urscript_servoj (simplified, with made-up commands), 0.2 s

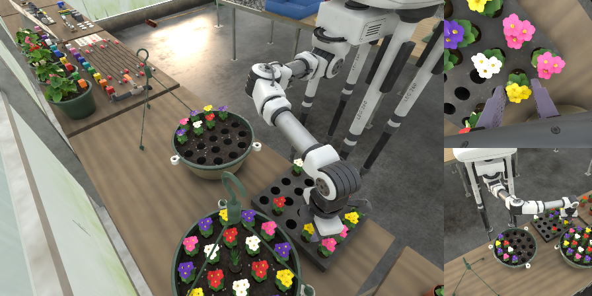R joints -12 101 -96 78 -77 87 -76, 614 468 944, -1 -1 -100, 26 97 -1, 39. Torso joints 633. Base. Camera 910 635 1557, -23 -64 -73, -92 39 -5
servoj([-0.2155, 1.7633, -1.6673, 1.3580, -1.3483, 1.5242, -1.3212])
rq_move(164)
set_torso([0.633])
set_base([0.000, 0.000, 0.0000])

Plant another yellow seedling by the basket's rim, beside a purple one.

servoj([-0.2140, 1.7433, -1.6831, 1.3685, -1.3646, 1.5023, -1.3146])
rq_move(171)
